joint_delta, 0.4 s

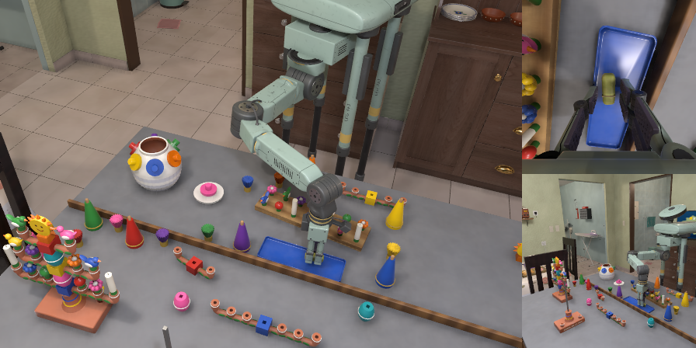R joints 0 96 -92 79 -84 89 -40, 689 383 37, 0 0 -100, 88 48 0, 36. Torso joints 609. Base. Camera 1468 773 1085, -60 -45 -66, -63 78 3

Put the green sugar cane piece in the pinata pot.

R500496497502496495501483 B500500500
